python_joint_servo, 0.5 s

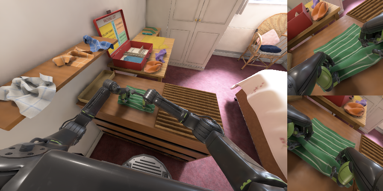R joints 51 2 -71 77 27 -77 75, 491 96 712, -19 19 -96, 98 -5 -20, 2, tips 19 34 107, 19 57 108, 6 45 63, -10 43 56, -22 42 51. L joints 25 29 -20 90 40 -78 13, 512 236 712, -22 -14 -97, -97 16 20, 2, tips 17 -34 107, 19 -56 108, 7 -45 63, -10 -43 56, -22 -42 51. Torso joints 350. Base. Head 12 50. Camera 98 18 1314, 63 13 -77, 21 -98 0
right.servo_j([0.885, 0.039, -1.245, 1.339, 0.464, -1.350, 1.312])
right.gripper.move(0.002)
right.move_thumb(0.019, 0.034, 0.107)
right.move_index(0.019, 0.057, 0.108)
right.move_middle(0.006, 0.045, 0.063)
right.move_ring(-0.010, 0.043, 0.056)
right.move_little(-0.022, 0.042, 0.051)
left.servo_j([0.441, 0.514, -0.346, 1.569, 0.692, -1.356, 0.222])
left.gripper.move(0.002)
left.move_thumb(0.017, -0.034, 0.107)
left.move_index(0.019, -0.056, 0.108)
left.move_middle(0.007, -0.045, 0.063)
left.move_ring(-0.010, -0.043, 0.056)
left.move_little(-0.022, -0.042, 0.051)
torso.move(0.350)
base.move(0.000, 0.000, 0.000)
head.move(0.208, 0.872)

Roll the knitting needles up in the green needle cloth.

right.servo_j([0.900, 0.017, -1.225, 1.249, 0.506, -1.317, 1.259])
right.gripper.move(0.000)
right.move_thumb(0.018, 0.039, 0.104)
right.move_index(0.019, 0.052, 0.106)
right.move_ring(-0.011, 0.043, 0.056)
right.move_little(-0.021, 0.041, 0.051)
left.servo_j([0.493, 0.487, -0.366, 1.484, 0.691, -1.370, 0.210])
left.gripper.move(0.000)
left.move_thumb(0.018, -0.041, 0.104)
left.move_index(0.019, -0.053, 0.106)
left.move_little(-0.021, -0.042, 0.051)
head.move(0.206, 0.872)
